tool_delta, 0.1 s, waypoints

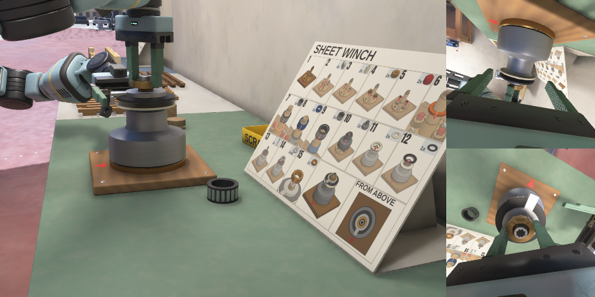R -151 120 907, -1 100 0, -80 -1 59, 52. L -200 175 1000, 47 20 -86, 88 0 48, 110. Base. Camera 1110, 0 27 96, 100 -1 0

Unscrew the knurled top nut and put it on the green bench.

R500499500500500496490 L500499500500500500500 B500500500
